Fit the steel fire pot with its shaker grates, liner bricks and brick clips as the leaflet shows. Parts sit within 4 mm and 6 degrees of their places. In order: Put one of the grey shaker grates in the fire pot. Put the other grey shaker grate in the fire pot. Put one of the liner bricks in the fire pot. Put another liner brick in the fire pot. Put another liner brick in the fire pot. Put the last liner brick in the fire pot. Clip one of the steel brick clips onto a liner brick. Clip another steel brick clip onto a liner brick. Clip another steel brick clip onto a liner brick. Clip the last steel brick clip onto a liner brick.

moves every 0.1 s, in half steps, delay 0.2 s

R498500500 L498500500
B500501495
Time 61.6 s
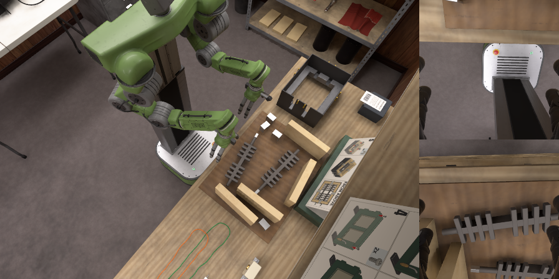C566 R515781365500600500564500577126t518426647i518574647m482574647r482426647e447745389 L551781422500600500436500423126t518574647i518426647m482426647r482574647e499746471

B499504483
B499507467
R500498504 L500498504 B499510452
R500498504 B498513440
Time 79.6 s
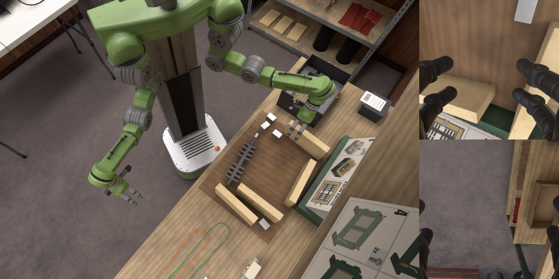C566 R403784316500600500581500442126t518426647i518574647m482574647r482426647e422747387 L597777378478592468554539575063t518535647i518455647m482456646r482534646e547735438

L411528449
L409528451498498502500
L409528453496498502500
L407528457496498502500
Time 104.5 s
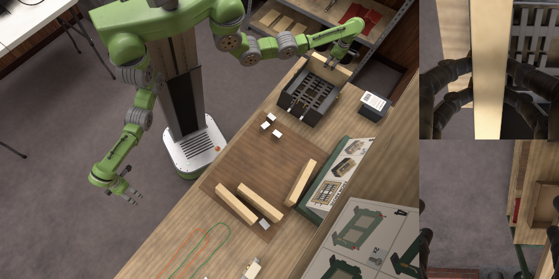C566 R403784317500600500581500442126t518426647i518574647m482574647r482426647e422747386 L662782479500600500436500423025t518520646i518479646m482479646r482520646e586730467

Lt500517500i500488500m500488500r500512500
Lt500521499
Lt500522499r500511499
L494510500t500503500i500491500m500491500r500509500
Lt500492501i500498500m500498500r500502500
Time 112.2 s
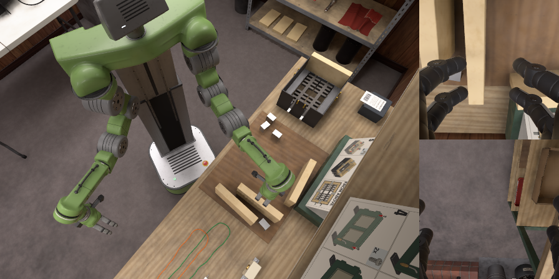C566 R378785285500600500581500442126t518426647i518574647m482574647r482426647e398746357 L556770306501600500564499577046t518531646i518469647m482469647r482531647e522733372

hold
hold
hold
hold
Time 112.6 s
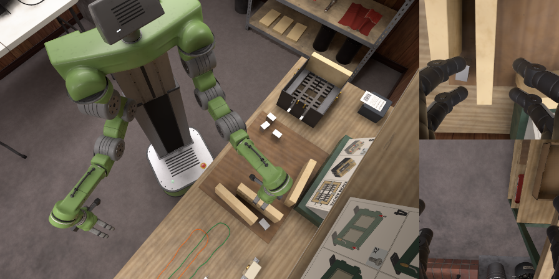C566 R376784283500600500581500442126t518426647i518574647m482574647r482426647e395746354 L555770304500600500564500577046t518531646i518469647m482469647r482531647e520733369

hold
hold
hold
hold
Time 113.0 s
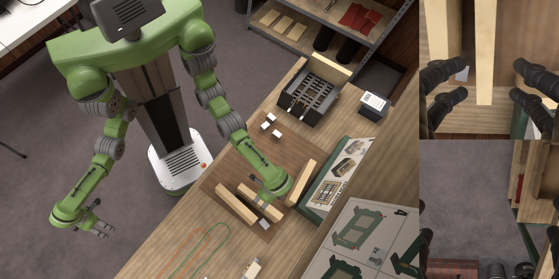C566 R376784283500600500581500442126t518426647i518574647m482574647r482426647e395746354 L554770304500600500564500577046t518531646i518469647m482469647r482531647e520733368

L500516506
L496534504e496518502
L492552502e494522506
L492558502500502500500e494526508
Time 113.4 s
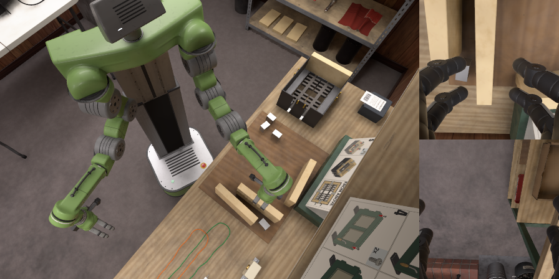C566 R376784283500600500581500442126t518426647i518574647m482574647r482426647e395746354 L555771304500600500564500577046t518531646i518469647m482469647r482531647e520734369

L496552502
L498534502498500500500
L500518504
hold
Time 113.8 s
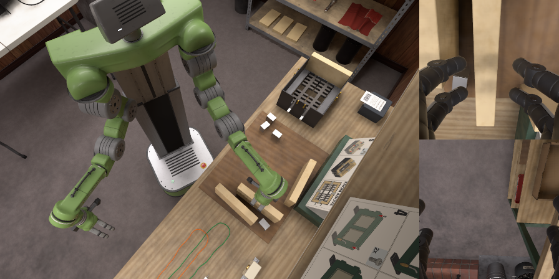C566 R376784283500600500581500442126t518426647i518574647m482574647r482426647e395746354 L553783304500600501565500576046t518531646i518469647m482469647r482531647e518739370

hold
hold
L498506498t500498500i500504499m500503499r500496499
L498516496t500494499i500510498m500510498r500490498
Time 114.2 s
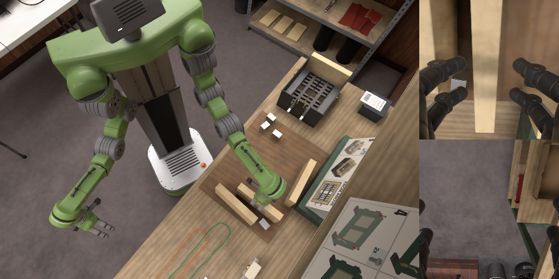C566 R376784283500600500581500442126t518426647i518574647m482574647r482426647e395746354 L553785304500600500564500577046t518531646i518469647m482469647r482531647e518740371

L498522498t500498500i500503500m500503500r500496500
L498526500t500501501i500497501m500498501r500503501
L498530502t500503501i500495501
L500528504
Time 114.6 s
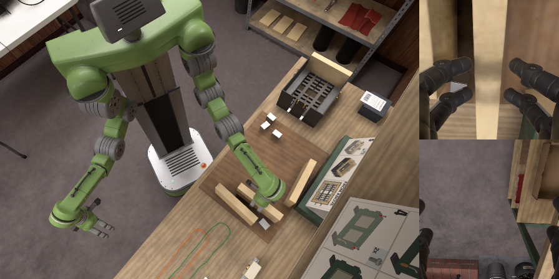C566 R376784283500600500581500442126t518426647i518574647m482574647r482426647e395746354 L553789303500600500564500577038t518528646i518474646m482474646r482525646e518742370

L500516502
L500504502
hold
hold
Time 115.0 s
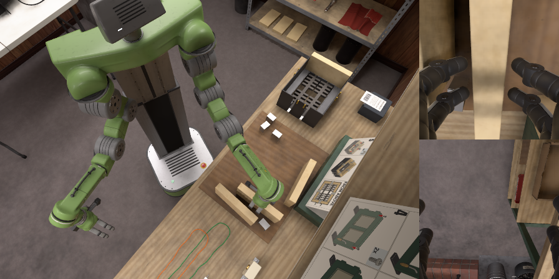C566 R376784283500600500581500442126t518426647i518574647m482574647r482426647e395746354 L553794303500600500564500577044t518530647i518470647m482470647r482530647e518744371

Lt500497500i500503500m500503500r500497500
Lt500494500i500505500m500505500r500494500
Li500505500m500505500
Lt500494500i500505500m500505500r500494500
Lt500494500i500505500m500505500r500494500
Lt500494500i500505500m500505500r500494500
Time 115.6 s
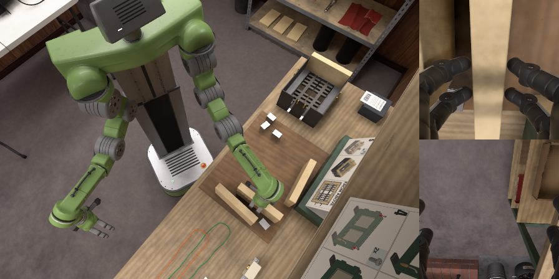C566 R376784283500600500581500442126t518426647i518574647m482574647r482426647e395746354 L553794303500600500564500577035t518525647i518474647m482474647r482525647e518745371

Lt500494498i500509498m500509498r500491497
Lt500481491i500528488m500528488r500472487
Lt500469483i500543475m500543475r500458474
Lt500466481i500547470m500547470r500454470
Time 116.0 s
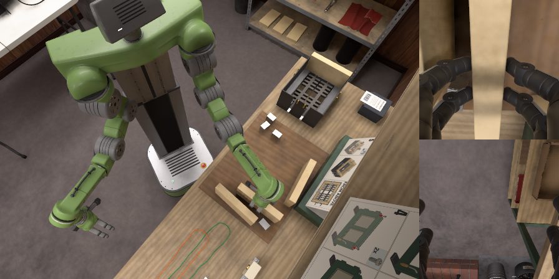C566 R376784283500600500581500442126t518426647i518574647m482574647r482426647e395746354 L553794303500600500564500577028t518521647i518477647m482477647r482521647e518744371

L500494502
L500476504
L504452506
L514416512
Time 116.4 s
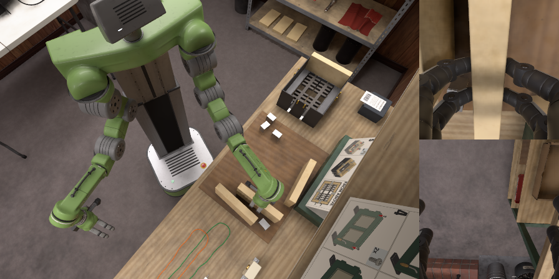C566 R376784283500600500581500442126t518426647i518574647m482574647r482426647e395746354 L553794303499600500564500576025t518519646i518478646m482478646r482519646e518745371

L522382522
L528372530
L530376532
L532390534
